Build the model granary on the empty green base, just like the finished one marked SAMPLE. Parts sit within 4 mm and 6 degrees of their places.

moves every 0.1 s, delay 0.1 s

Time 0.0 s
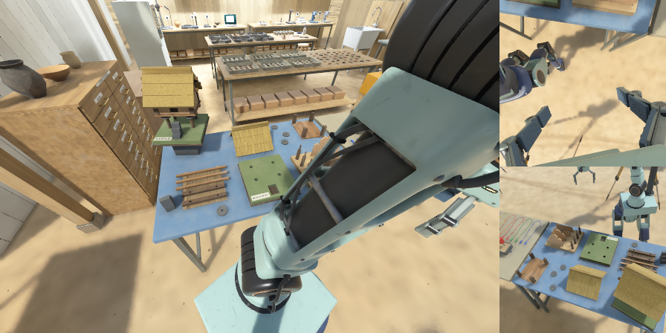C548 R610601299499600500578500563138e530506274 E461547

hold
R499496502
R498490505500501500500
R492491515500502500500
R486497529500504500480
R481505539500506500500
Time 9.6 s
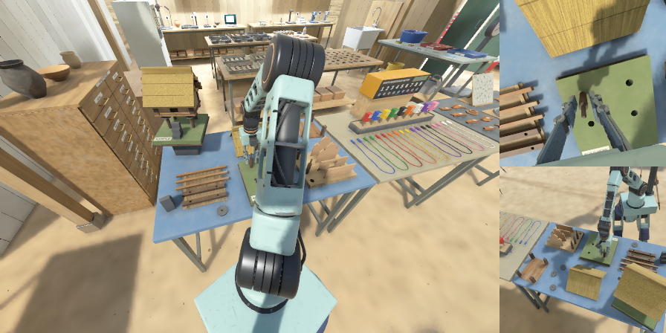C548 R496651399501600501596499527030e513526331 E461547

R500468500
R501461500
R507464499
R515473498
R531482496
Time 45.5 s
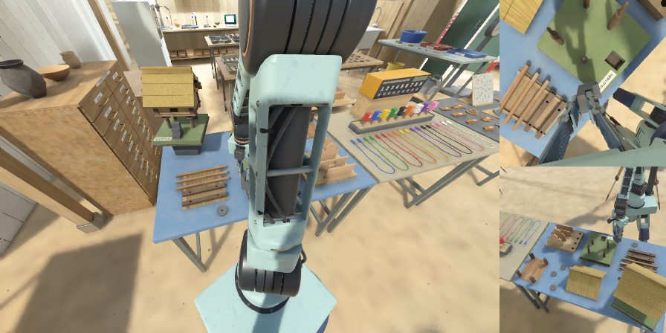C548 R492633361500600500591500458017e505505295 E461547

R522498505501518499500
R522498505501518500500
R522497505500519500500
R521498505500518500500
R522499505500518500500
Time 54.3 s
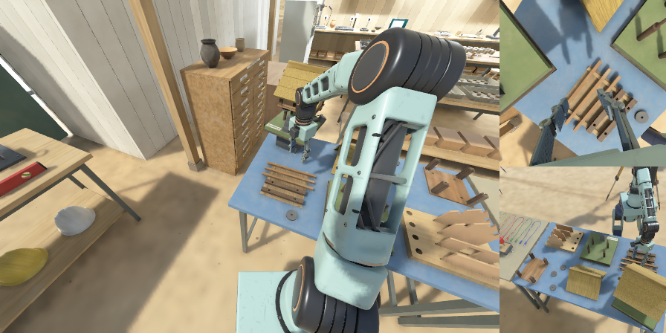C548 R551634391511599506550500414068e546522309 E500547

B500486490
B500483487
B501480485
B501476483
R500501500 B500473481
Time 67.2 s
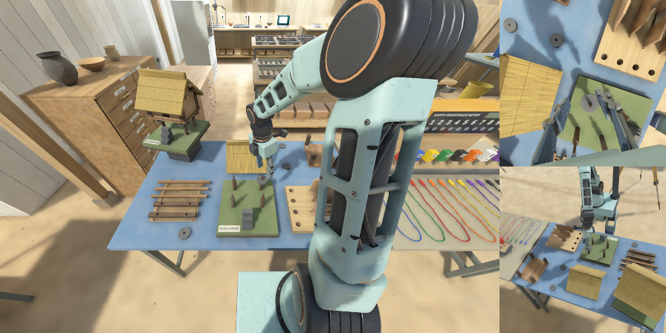C548 R512633372513599508559499419060e529513299 E500547

R520489546503484497500
R521490548503483497500
R520492548503483497500e514515522
R521493548503484497503
R520493545504485498500
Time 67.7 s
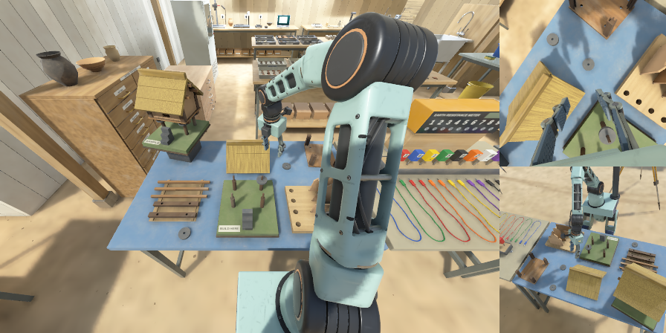C548 R523628398514598517581499441066e535521310 E500547

R518493542504485498500
R516495537503487498500
R513498530503490499500
R511500527503491499500
R511502527503490499503
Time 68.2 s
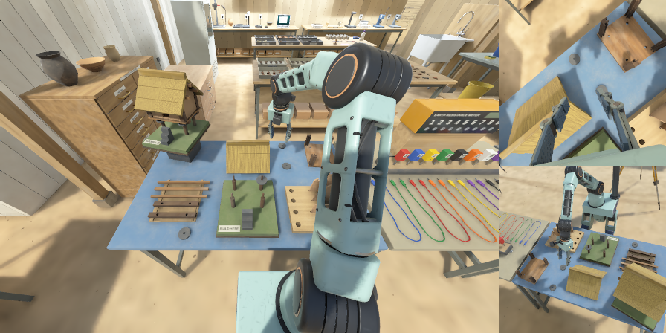C548 R531625417511596524592499462066e540529319 E500547

R513511529503490499503
R514520531503490499500
R514527533503489500500
R515531536504487500500
R516534537504487499500
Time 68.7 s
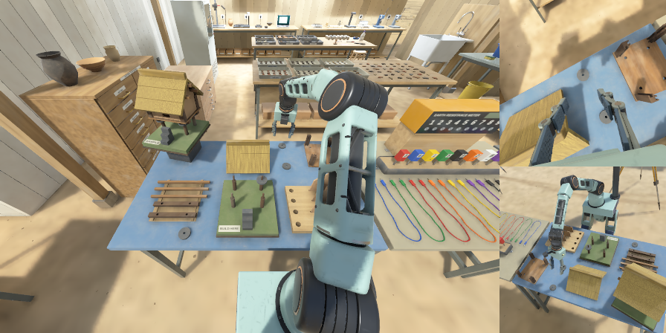C548 R539637435506595530598499482069e546545330 E500547

R515534535503488499500
R513535531503489500500
R511534525503492500500
R506527515503495500500
R501519506
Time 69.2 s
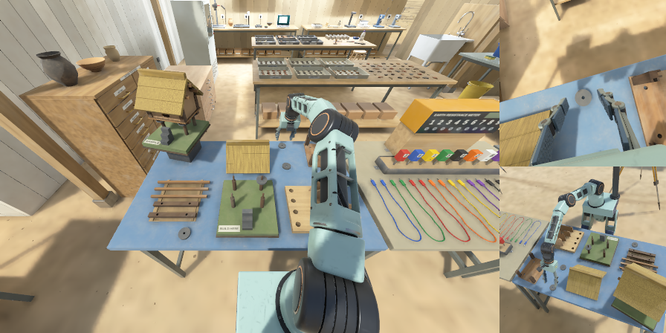C548 R545655449500594535600500500069e549568339 E500547

R500511501
R499507500
hold
hold
hold
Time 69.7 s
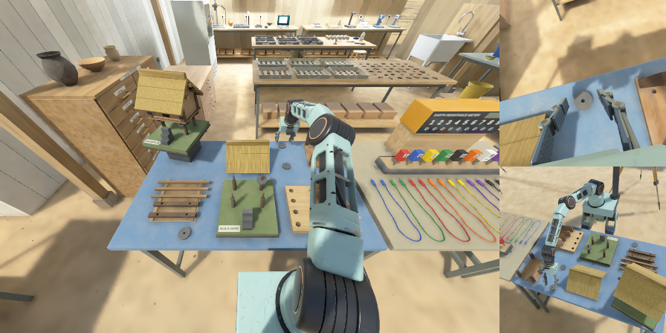C548 R545658450500593536600499500069e549569340 E500547

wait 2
R499507501
R498514502
R498517501
R499513500
R500507500
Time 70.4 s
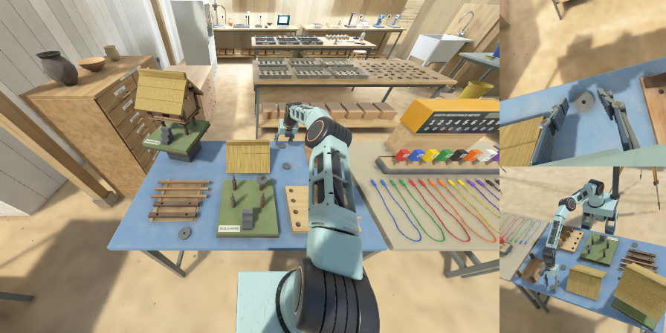C548 R544663450500593536600500500069e548572341 E500547

R500503500
hold
R500500500500500500460
R500500500500500500460
R500500500499500500460
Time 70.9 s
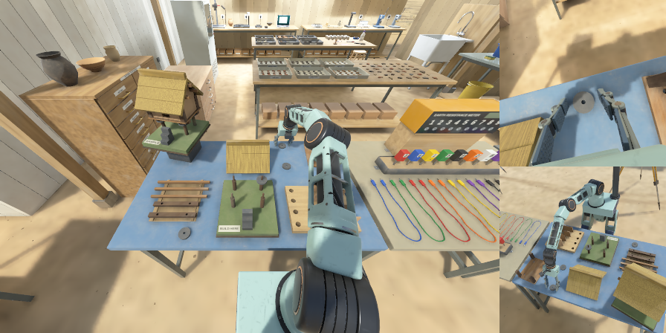C548 R544665450501593536600499500069e548573341 E500547

R500500500500500500460
R500500500500500500460
R500500500500500500490e504502500
R500500500500500500490
R500500500500500500490
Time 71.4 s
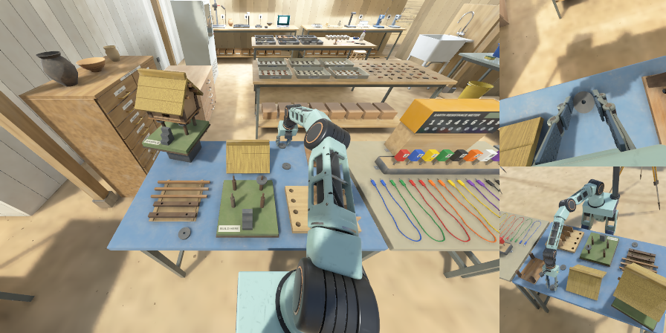C548 R544665450500594535600500500045e549574341 E500547

hold
hold
R500500500
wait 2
R500492499
R498482497
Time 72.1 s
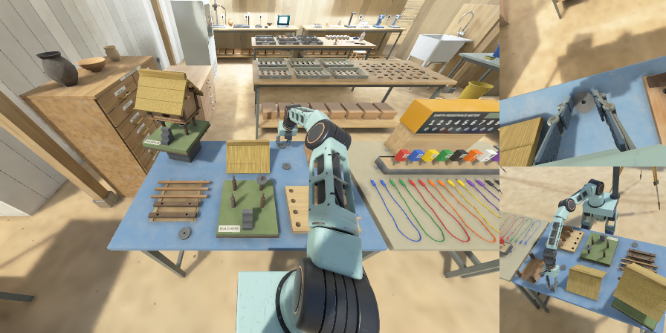C548 R544665450500594535600500500045e549573341 E500547

R493469491
R487462484
R483458478
R481459475
R480459474
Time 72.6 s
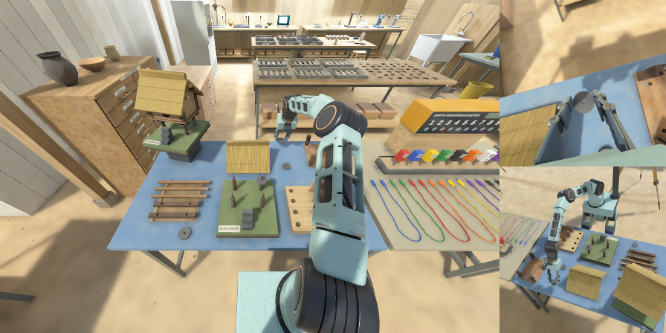C548 R538646442501593536600499500045e549551333 E500547

R479459473
R479461473
R479464474
R480472476
R482481478
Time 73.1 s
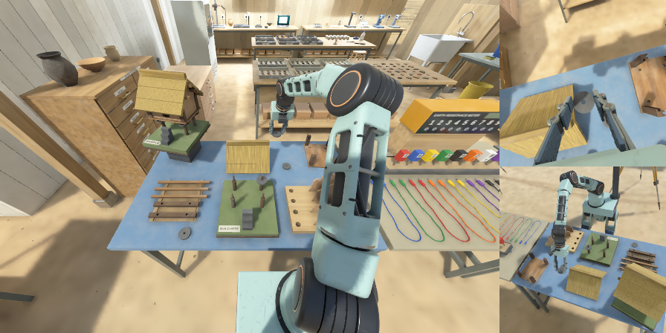C548 R527625428501593536600499500045e545532320 E500547

R479491475e496482483
R474498468
R471500463
R468500460
R467501458
